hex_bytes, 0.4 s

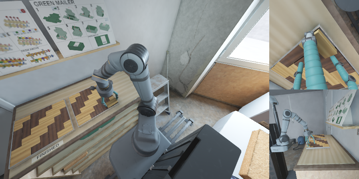R -205 601 425, -8 98 20, 61 21 -76, 104. Base. Camera 660, 0 75 66, 100 0 0

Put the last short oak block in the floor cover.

81B83884993A77182C435800800800
